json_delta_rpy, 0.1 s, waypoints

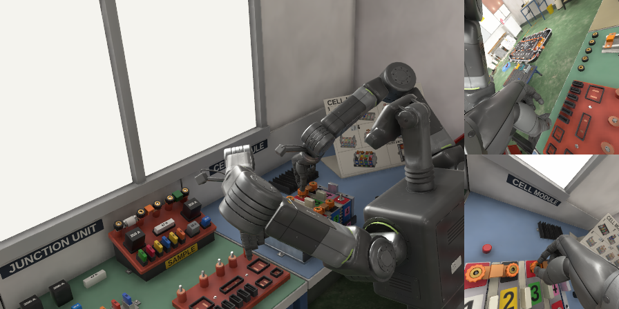R 444 -25 990, 0 1 -100, 85 -53 -1, 1, tips 16 36 124, 16 59 125, 7 44 74, -10 40 66, -22 39 60. L 328 332 1004, 0 0 -100, 83 -56 0, 20, tips 15 -22 124, 15 -71 126, 7 -43 74, -10 -40 66, -22 -39 59. Base. Camera -412 1020 1724, 68 -61 -41, -69 -72 -8

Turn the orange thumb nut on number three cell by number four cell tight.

{"right": {"position": {"x": -0.4, "y": -0.7, "z": -5.2}, "rotation": {"roll": -0.7, "pitch": 0.3, "yaw": -30.3}, "thumb": {"thumb_x": -0.5, "thumb_y": -0.3, "thumb_z": 0.7}, "index": {"index_x": -0.6, "index_y": 1.8, "index_z": 0.4}, "middle": {"middle_x": 0.0, "middle_y": -0.1, "middle_z": 0.0}, "ring": {"ring_x": -0.1, "ring_y": 0.1, "ring_z": -0.7}, "little": {"little_x": 0.4, "little_y": 0.5, "little_z": -0.7}}, "left": {"position": {"x": 0.8, "y": 0.1, "z": -0.2}, "rotation": {"roll": 0.3, "pitch": 0.3, "yaw": 0.1}, "thumb": {"thumb_x": 0.1, "thumb_y": -0.1, "thumb_z": 0.0}, "index": {"index_x": 0.0, "index_y": -0.4, "index_z": 0.1}, "middle": {"middle_x": -0.1, "middle_y": 0.2, "middle_z": -0.8}, "ring": {"ring_x": 0.0, "ring_y": 0.0, "ring_z": 0.1}, "little": {"little_x": 0.5, "little_y": -0.1, "little_z": -0.6}}, "base": {"forward": -0.4, "left": 0.1, "turn_left": 0.0}}
